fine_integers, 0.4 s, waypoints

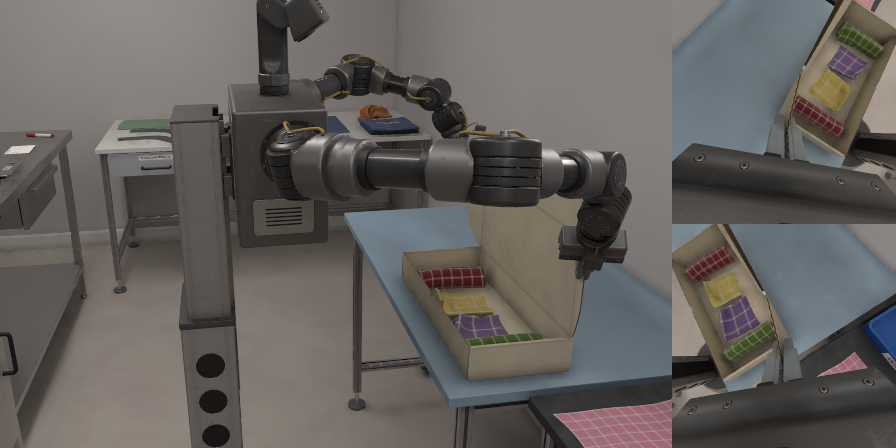R 610 -303 245, 21 53 -82, 93 -36 0, 2. L 614 288 245, 21 -53 -82, -94 -35 0, 2. Base. Camera -65 -1397 776, 16 93 -34, 98 -17 -1
60982,-30319,24477,-22413,-15337,-7026,227,61391,28845,24462,22294,-15447,7048,242,0,0,0

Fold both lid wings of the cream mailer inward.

59916,-29827,24551,-24288,-12951,-7741,428,60408,28171,24442,24234,-13094,7624,523,-1,0,-3
